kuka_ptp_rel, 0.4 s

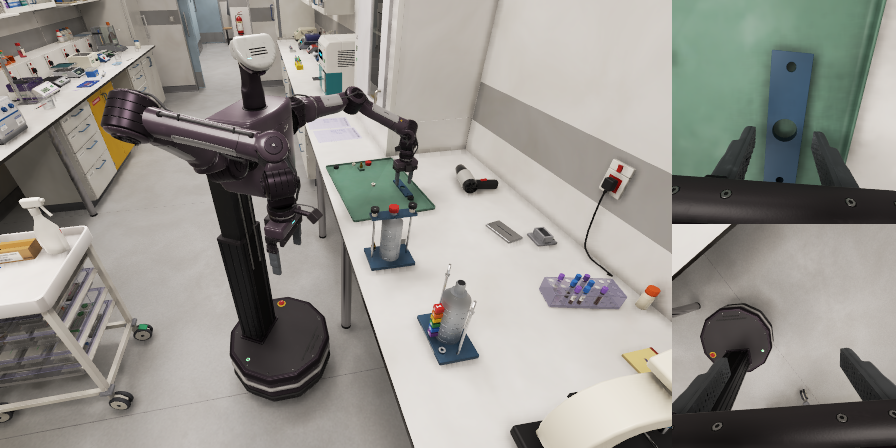R joints 15 134 -9 131 -66 37 130, 323 -377 315, 0 0 -100, 0 -100 0, 110. L joints 92 60 -129 54 -59 22 -147, 482 577 43, 0 0 -100, 84 55 0, 55. Torso joints 860. Base. Camera 662 -969 901, -27 76 -59, 95 32 -1

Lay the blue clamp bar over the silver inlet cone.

R: PTP_REL {A1 0.16, A2 0.00, A3 -0.10, A4 0.08, A5 -0.02, A6 0.00, A7 -0.02}
L: PTP_REL {A1 -3.89, A2 -1.61, A3 0.38, A4 -2.35, A5 3.06, A6 1.02, A7 0.95}
